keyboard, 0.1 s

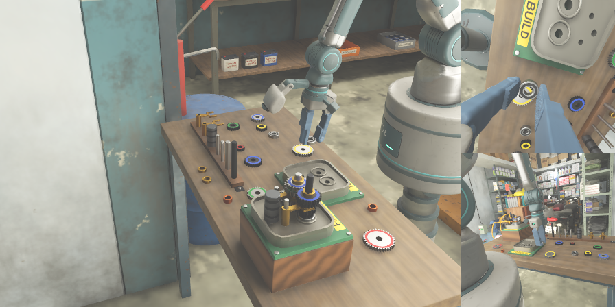R 218 692 1251, -12 99 -3, -93 -13 -35, 33. Base. Camera 1567, 0 51 86, 100 0 0

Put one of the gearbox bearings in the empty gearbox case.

> d4 s27 x10
